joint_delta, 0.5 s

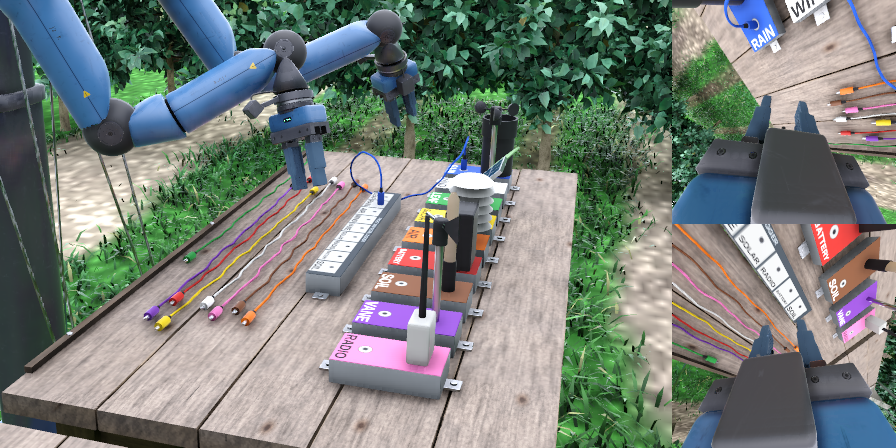R joints -28 18 101 -21 -109 -48, 534 -59 160, 28 -24 -93, 87 -34 35, 36. L joints 16 27 88 -23 -99 -63, 585 454 173, 12 43 -89, -61 -68 -41, 36. Torso joints 736. Base. Camera 971 -1377 582, -27 90 -34, 96 29 1

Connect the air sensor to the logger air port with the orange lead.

R568463476390502317500 L435444501373497380500 B500500500
